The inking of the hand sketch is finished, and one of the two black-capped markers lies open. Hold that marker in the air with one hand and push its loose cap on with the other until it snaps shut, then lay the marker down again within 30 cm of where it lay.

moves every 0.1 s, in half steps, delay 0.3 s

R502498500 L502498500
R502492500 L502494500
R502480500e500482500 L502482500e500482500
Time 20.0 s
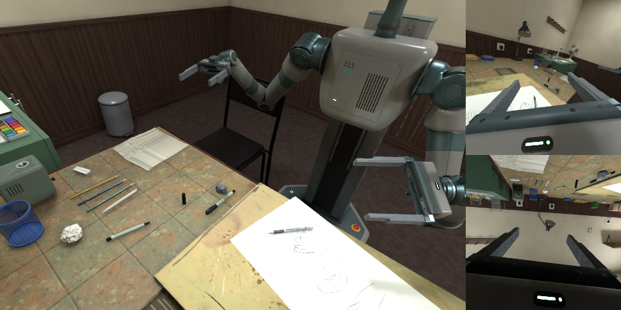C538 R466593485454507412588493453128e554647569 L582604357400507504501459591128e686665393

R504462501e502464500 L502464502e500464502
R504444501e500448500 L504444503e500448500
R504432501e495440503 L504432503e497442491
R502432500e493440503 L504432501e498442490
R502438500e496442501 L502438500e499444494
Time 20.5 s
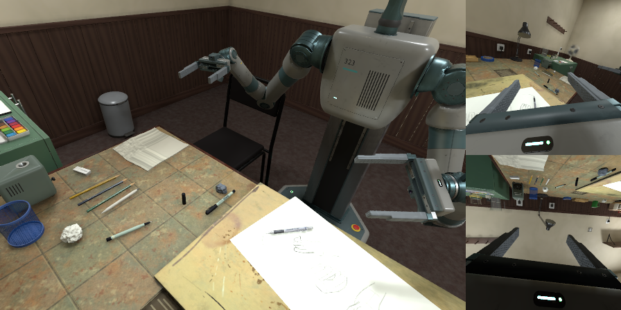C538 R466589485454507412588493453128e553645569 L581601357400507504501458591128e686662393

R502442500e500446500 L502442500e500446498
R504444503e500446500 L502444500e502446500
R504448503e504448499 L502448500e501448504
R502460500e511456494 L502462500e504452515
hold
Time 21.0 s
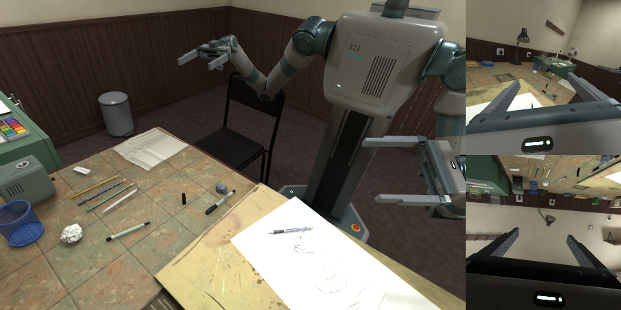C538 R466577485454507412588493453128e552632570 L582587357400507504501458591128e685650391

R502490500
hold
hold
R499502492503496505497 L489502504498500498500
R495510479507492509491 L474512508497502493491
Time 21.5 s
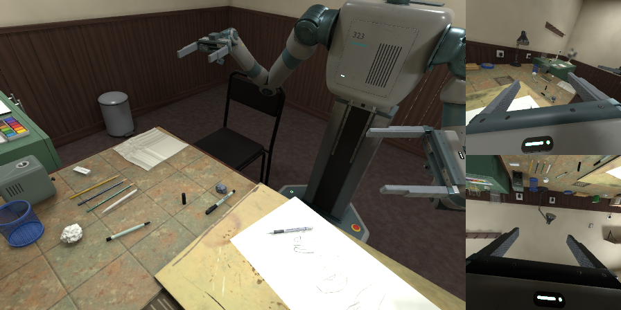C538 R466571485454507412588493453128e554625569 L581582357400507504501458591128e686642393

R488522462514484516500 L447526516494504485500
R480534446521478523493 L426538521491506478494
R476540434526472528500 L411546525490506474500
R472544429526472530493 L405550526490506472493
R472544429528470530500 L405550528490506472500
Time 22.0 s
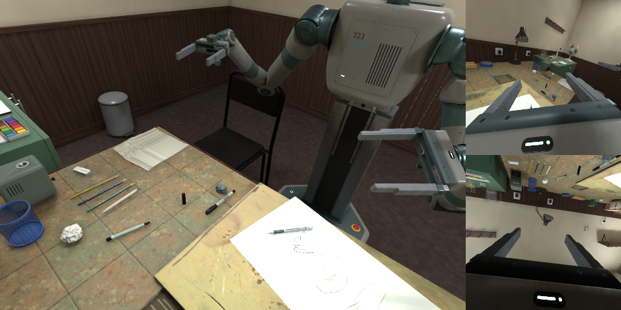C538 R465573481458509409591500458112e551624568 L576585359401512506500460592113e683642392

R474544431528470530493 L405548528490508472493
R474544431528470530500 L405548528490508472500e407488470
R474546431528472530493 L405550526490508472494e405484476
R474546431527472532500 L407550526490508472500e404482480
R474546431527472532494 L407550526488508472493
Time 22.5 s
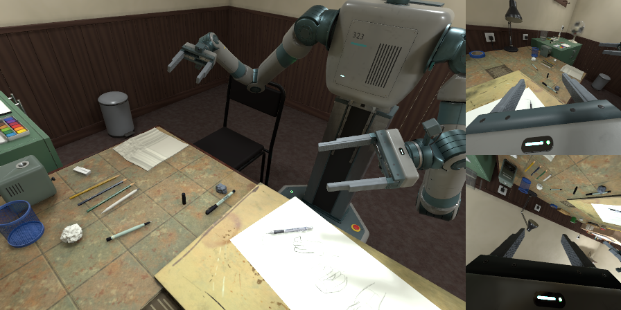C538 R458583467475520405595526481098e536620566 L556595364406532509498467594099e668640384

R474546433528472530500 L407548526488506472500
R472546433526470530493 L407548526488506472494
R472546433526470530500 L407548526490506474500
R471544435526472530493 L407548526490508474493
R471544435528472530500 L407548526490508474500
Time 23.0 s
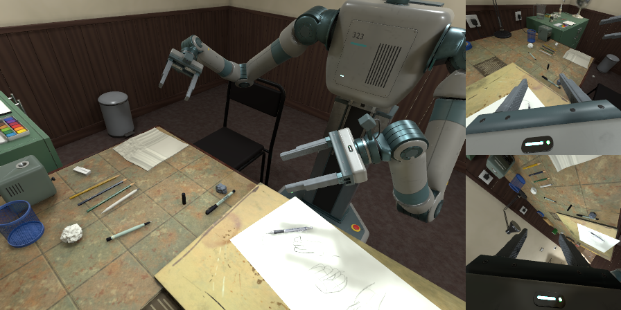C538 R452593452489534407587548508078e519613562 L535606370414551510497475597080e648636379

R471544435527472532493 L409548527490508472494e401460497
R469546435527472532500 L409548527490506472500e400458503
R469546435527472532493 L409548525490506472493e400454507
R469544437528472530500 L407546525488506474500
R469544437528470530493 L409546525488508474494e408436494
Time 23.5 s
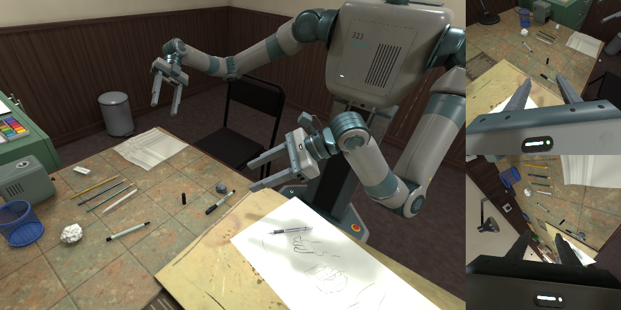C538 R446603438500550414570561536064e502603554 L515617375427567511499483599067e629629377

R469544437526470530500 L409546527488508474500e413420475
R467544436526470532493 L409544525490508474493e411410476
R467544434527472532500 L409544525490506474500e407398476
R467544436527472532494 L409544525490506474494e401386483
R467542436527472532500 L409544525490506474500e395374496
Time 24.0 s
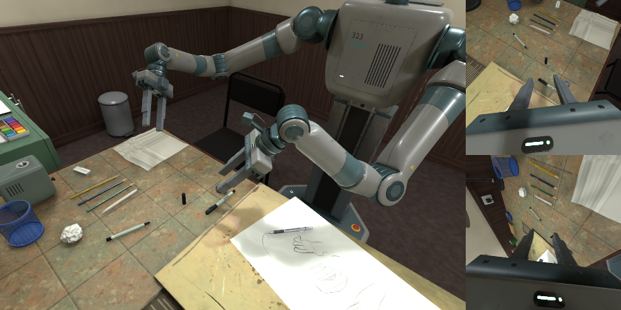C538 R438614425504567426546565561043e488596539 L495627381442581508501491600047e609618376

R468540441526472530497 L414542519490506474497e392372520
R473532449520478525500 L431532516493506479500e405392538
R481524465515484518500 L450522511494504485500e427416542
R491512480508492511500 L473510508e457450530
R498502490505496507500 L489502504
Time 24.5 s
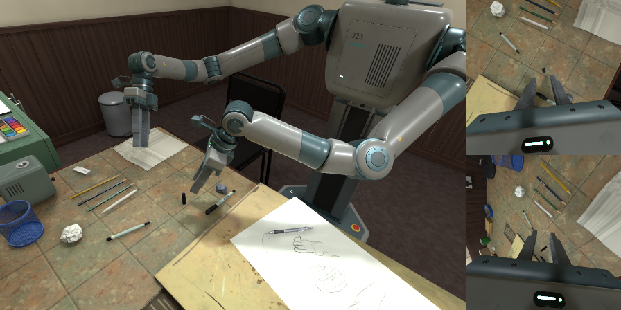C538 R431623411502580440517558579034e481593518 L476638386460591504505498600038e589595374

hold
hold
hold
hold
hold
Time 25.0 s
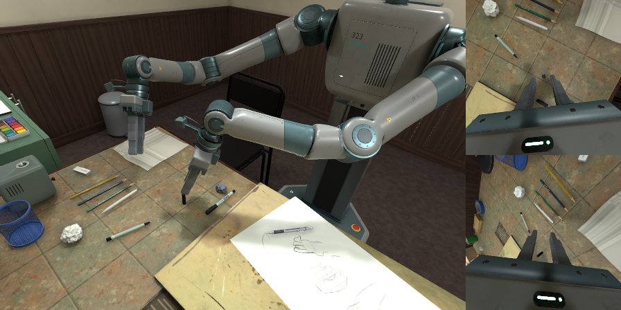C538 R428626408500584445509555583034e479591510 L471640387464593502507500600038e580584379

R504496503
R506494503 L504494501
R506494503
hold
L504496503
hold
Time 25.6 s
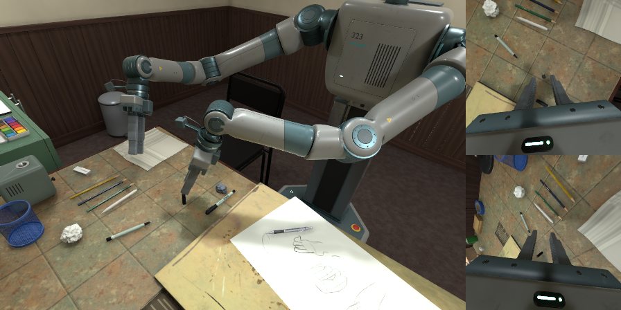C538 R429626408500584445509555583034e479591510 L470640387464593503507500600038e580584379

hold
L500510502
L496526501
L492542501
L490550502
L490550500
L494548501
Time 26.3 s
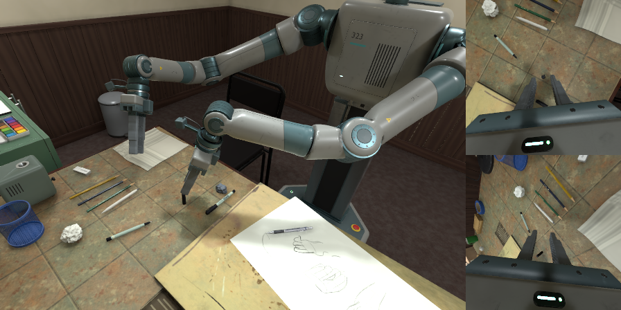C538 R429626408500584445509555583034e479591510 L470641387464593503506500600038e580584380

L496536501
L498524502498500500488
R505500495502498502500 L500512500
R506502487503496505500 L502504500500500500475
R508508475507492509500
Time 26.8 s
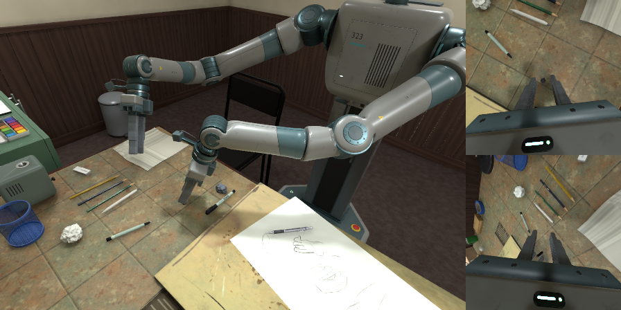C538 R429626408500584445509555583034e479591510 L468652387464593503507500600038e577585385

R510512463510488512500 L504498501
R511516455512486514500
R511516451514484516500 L504494501
R509518453514484516500 L504482501
R511516451513484518500 L506462501498502502500
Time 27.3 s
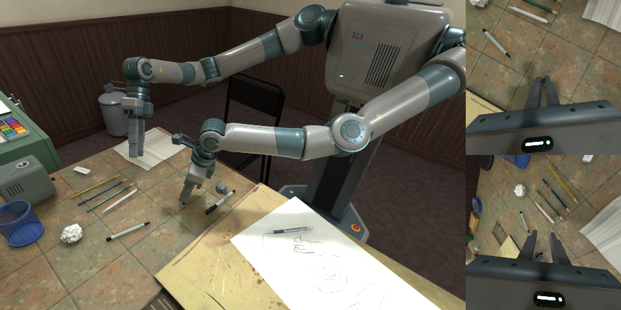C538 R429627405499585448504552585034e479591506 L467653387464593502507500600011e577585386

R509516451514486516500 L512434498495510507500
R511516451514486516500 L523414497490520513500
R509514451514484516500e510498435 L531412493485528518500
R511516451514484516500 L535424493483534522500
R511516451511484518500 L537438493482536524500e562530435
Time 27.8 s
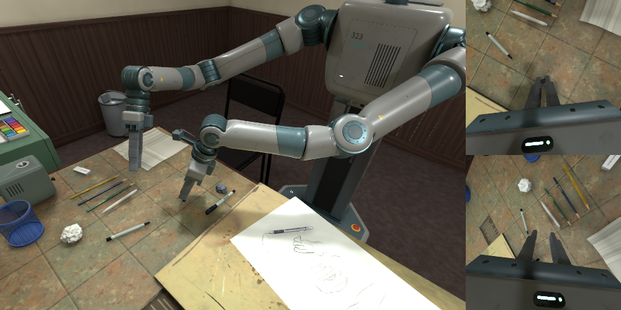C538 R431632394495590456488543590034e479590495 L467649388463593502508501600011e578585384

R511516453513486518500 L539448496482538524500
R509514453513484518500 L539452496482538526500
R509514453514484516500 L539454496482536526500
R509516451514484516500 L539454496482536526500
R511516451512486516500 L539454498482536524500
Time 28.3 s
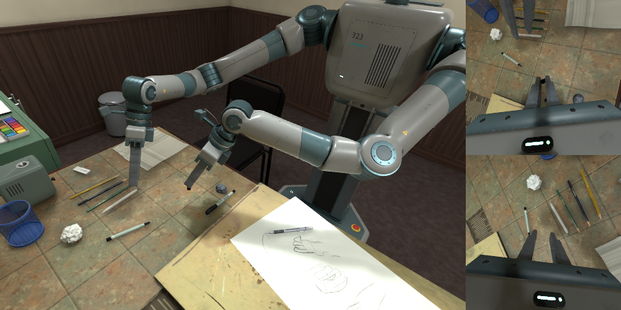C538 R432635384488593464474532591034e480589482 L474634386450587501529516594011e590590368

R509514453512486516500 L539454498482538524500
R509514453514486516500 L539454498482538524500
R509514451514484516500 L539454498480538525500
R509514451513484518500 L541454498480536525500
R509514451513484518500 L541454498482536524500
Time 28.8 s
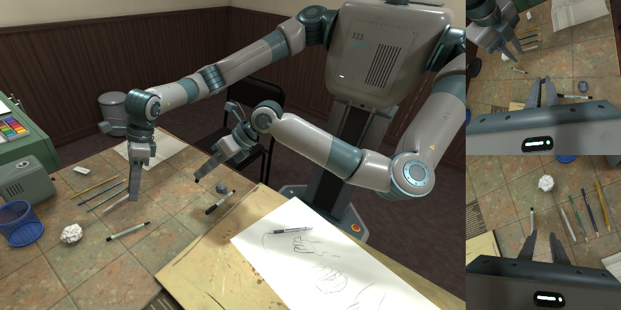C538 R434639374481594471461520590034e483587470 L481624385436576505548535581011e603593356

R509514453512486516500 L538454500482536524500
R508512463510488514500 L533462499485530520500
R506506473507492509500 L524472500490522515500
R506502485505494507500 L516482500
L508490501497506504500
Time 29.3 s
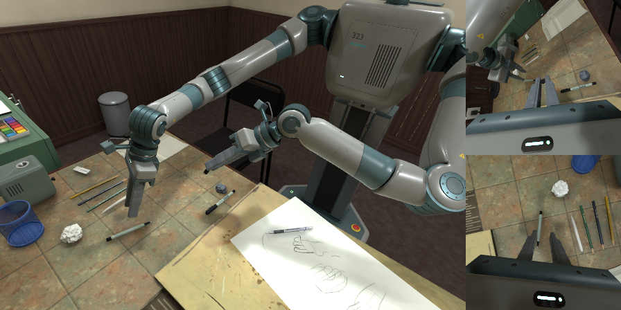C538 R435643363473594478449505586034e487584457 L489615384426565513559554560011e616593346

R504498499
hold
hold
hold
hold
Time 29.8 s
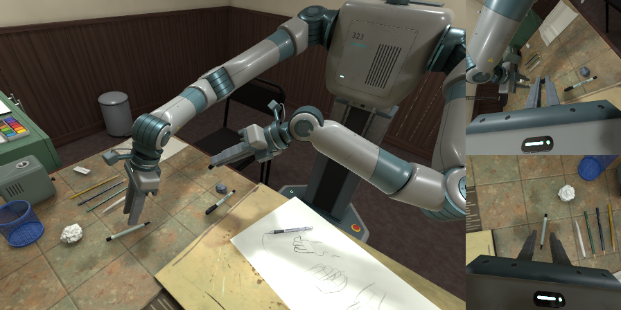C538 R436644360470593481446500584034e489582452 L492612384423561518560561551011e621592343

R498508500
R494522497498502500500
R490540497
R488550496
R488552496
R493546495
R496532497
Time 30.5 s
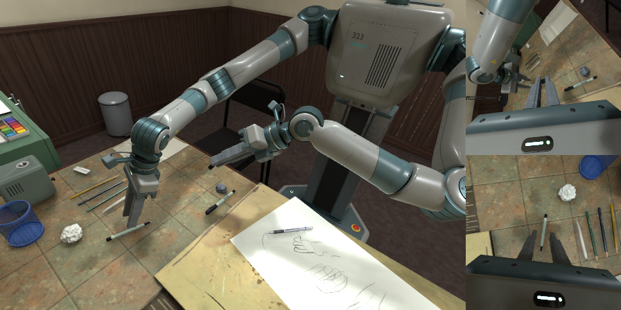C538 R435648359470593480446501584034e490583450 L492612384423561518560561551011e621592343

R498520498
R502510500
hold
hold
R502498502500500500492
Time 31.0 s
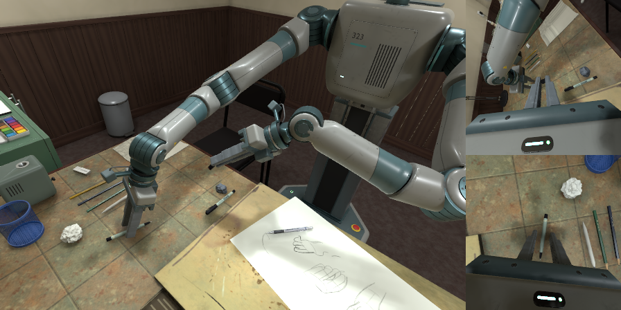C538 R432657358470593480446501584034e494584446 L492612384423561518560561551011e621592343

hold
hold
hold
hold
R504498501500500500474
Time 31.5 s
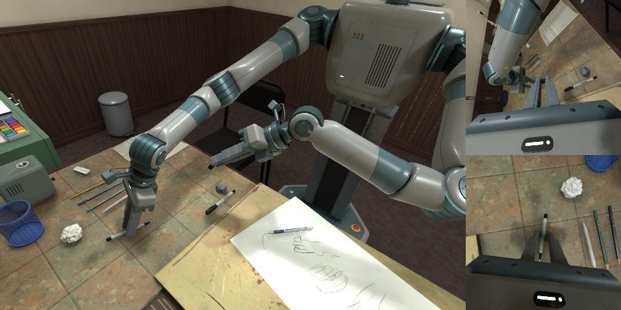C538 R432658358470593480446500584026e494584446 L492612384423561518560561551011e621592343

hold
hold
hold
hold
hold
